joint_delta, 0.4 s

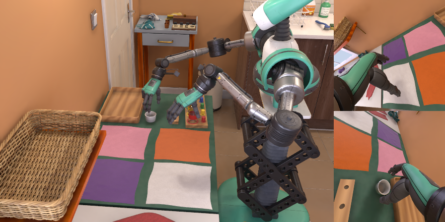R joints 71 27 -72 67 87 -54 -32, 604 -49 869, 0 0 -100, 45 89 0, 82, tips 15 -2 124, 24 95 126, 6 95 125, -10 40 66, -21 39 59. L joints 27 77 -11 135 55 -89 61, 429 305 1033, 0 0 -100, -95 -30 0, 96, tips 15 12 123, 21 -106 124, 4 -106 125, -13 -107 122, -28 -104 102. Torso joints 276. Base. Camera 377 1499 1782, 9 -85 -52, -99 -10 1

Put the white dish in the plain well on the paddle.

R500501500502500500501501t500501500i500500500m500500500r500500500l501500499 L499501501501501500501500 B515500500
